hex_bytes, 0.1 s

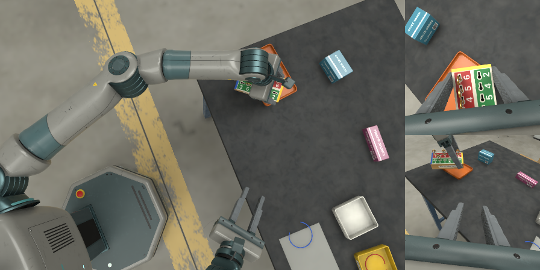R 142 854 -79, 41 58 70, 86 1 -50, 40. L 239 942 260, 44 90 1, -30 16 -94, 80. Camera 1038, 0 99 11, 100 0 0

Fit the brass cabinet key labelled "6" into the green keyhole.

800800800800800800B0B7F27D28157EC81B8E074D
